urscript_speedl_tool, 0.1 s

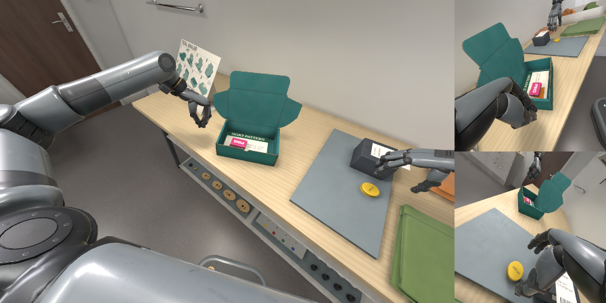R 512 399 234, -1 100 0, -72 -1 69, 74, tips 17 1 124, 28 92 125, 6 92 124, -17 93 121. L -98 374 464, 2 97 -25, -95 -6 -30, 0, tips 16 -40 123, 24 -51 125, 6 -50 125, -13 -52 121. Base. Camera 1318, 0 76 65, 100 0 0

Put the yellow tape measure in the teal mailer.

speedl(in_tool([-0.012, 0.016, 0.077, 0.00, 0.00, 0.00]), a=5) # right
rq_move(56) # right
set_thumb([0.000, 0.000, 0.000]) # right
set_index([0.000, 0.000, 0.000]) # right
set_middle([0.000, -0.010, 0.000]) # right
set_ring([0.000, 0.000, 0.000]) # right
speedl(in_tool([0.000, 0.000, 0.000, 0.00, 0.00, 0.00]), a=5) # left
rq_move(255) # left
set_thumb([0.000, 0.000, 0.000]) # left
set_index([0.000, 0.000, 0.000]) # left
set_middle([0.000, 0.000, 0.000]) # left
set_ring([0.000, 0.000, 0.000]) # left
set_base([0.000, 0.000, 0.00])
